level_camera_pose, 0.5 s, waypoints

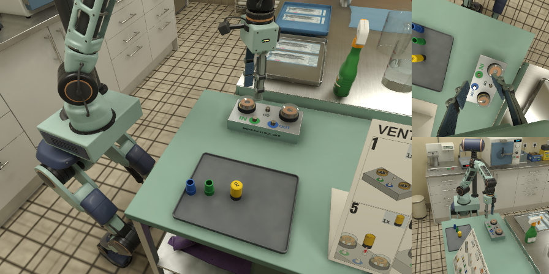R 119 432 652, 1 100 -1, -23 1 97, 63. Base. Camera 1452, -2 69 72, 100 3 0
R530608413501600499477501597063 B500500500

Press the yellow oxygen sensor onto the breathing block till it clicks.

R525610373500600500431500573042
